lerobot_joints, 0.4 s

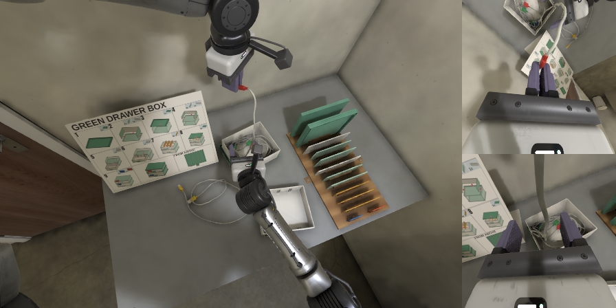R joints 17 8 -52 103 -25 -47 -135, 506 63 189, 87 38 -31, 40 -92 0, 69. L joints 123 24 -125 96 119 -67 -47, 541 116 439, 3 -2 -100, -97 24 -3, 5. Torso joints 577. Base. Head 17 66. Camera 217 18 803, 39 12 -91, 30 -95 0
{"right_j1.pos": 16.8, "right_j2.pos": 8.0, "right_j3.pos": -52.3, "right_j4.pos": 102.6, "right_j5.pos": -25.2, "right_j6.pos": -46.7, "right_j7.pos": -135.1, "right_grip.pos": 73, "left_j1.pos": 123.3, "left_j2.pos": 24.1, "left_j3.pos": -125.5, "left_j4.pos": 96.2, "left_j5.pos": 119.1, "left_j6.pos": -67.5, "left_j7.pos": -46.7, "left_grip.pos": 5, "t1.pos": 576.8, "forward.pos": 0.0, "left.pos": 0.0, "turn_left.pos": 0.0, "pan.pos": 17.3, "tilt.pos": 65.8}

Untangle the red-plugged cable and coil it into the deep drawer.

{"right_j1.pos": 21.9, "right_j2.pos": 6.3, "right_j3.pos": -51.9, "right_j4.pos": 104.1, "right_j5.pos": -19.6, "right_j6.pos": -52.3, "right_j7.pos": -138.6, "right_grip.pos": 53, "left_j1.pos": 123.3, "left_j2.pos": 24.1, "left_j3.pos": -125.5, "left_j4.pos": 96.3, "left_j5.pos": 119.1, "left_j6.pos": -67.4, "left_j7.pos": -46.7, "left_grip.pos": 0, "t1.pos": 576.7, "forward.pos": 0.0, "left.pos": -0.1, "turn_left.pos": 0.0, "pan.pos": 17.3, "tilt.pos": 65.8}
